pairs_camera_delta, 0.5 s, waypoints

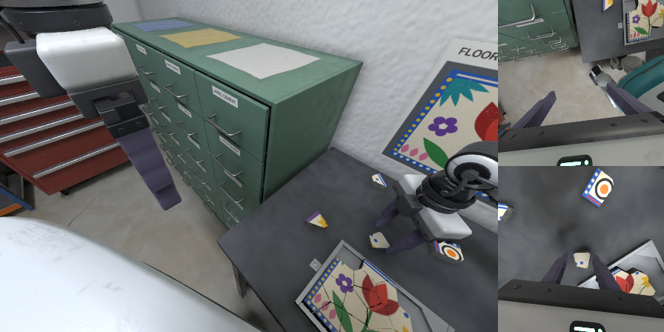R 351 177 462, 0 69 72, -6 72 -69, 59. L -144 2 265, 0 69 72, 63 56 -54, 128. Base. Camera 500, 0 -69 -72

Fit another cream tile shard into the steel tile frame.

R: position x=-1 y=+11 z=+12 rotation rx=+0.0 ry=+0.0 rz=+0.0 | L: position x=+0 y=+0 z=+0 | base forward=+0 left=+0 turn_left=+0.0
